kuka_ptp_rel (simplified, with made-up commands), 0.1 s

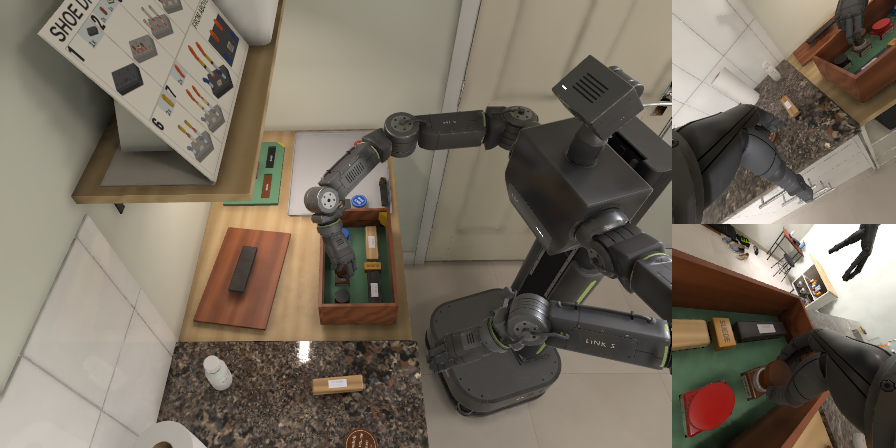R joints 90 20 -98 53 131 -70 -86, 609 -55 84, 12 4 -99, -31 95 0, 33, tips 13 16 104, 20 61 105, 5 62 105, -9 36 47, -18 35 43. L joints -15 118 17 124 91 -43 36, 468 286 190, 0 0 -100, -97 25 0, 81, tips 13 10 103, 18 -89 104, 3 -90 105, -11 -90 102, -24 -88 86. Torso joints 734. Base. Camera 780 581 1088, -15 -61 -78, -96 28 -3

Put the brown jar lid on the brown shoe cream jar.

R: PTP_REL {A1 -0.08, A2 -0.07, A3 0.03, A4 -0.06, A5 -0.06, A6 -0.14, A7 0.11}
R: GRIP(18.2)
R: SET_thumb({thumb_x -0.5, thumb_y -2.8, thumb_z 1.1})
R: SET_middle({middle_x 0.1, middle_y 0.9, middle_z 1.5})
L: PTP_REL {A1 0.05, A2 -0.08, A3 -0.05, A4 -0.01, A5 0.01, A6 -0.02, A7 -0.08}
